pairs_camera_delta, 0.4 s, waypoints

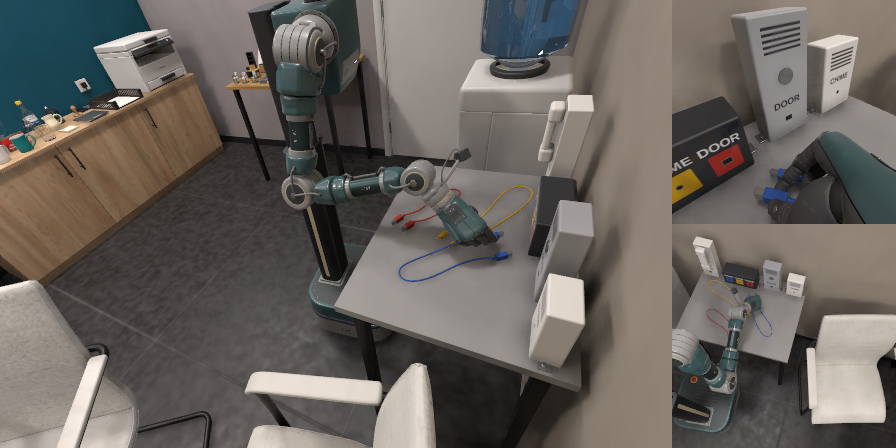R 365 27 782, 75 40 53, 19 64 -75, 0, tips 15 36 124, 16 57 125, 6 45 63, -10 43 56, -22 41 51. Base. Camera 624, -17 -75 -64

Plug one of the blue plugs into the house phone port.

position x=+20 y=-65 z=+42 rotation rx=+15.0 ry=+7.3 rz=+7.1 thumb thumb_x=+4 thumb_y=+30 thumb_z=-14 index index_x=+7 index_y=-31 index_z=-17 middle middle_x=+0 middle_y=+0 middle_z=+0 ring ring_x=+0 ring_y=+1 ring_z=+0 little little_x=+1 little_y=-1 little_z=+1 | base forward=+0 left=+0 turn_left=+0.0
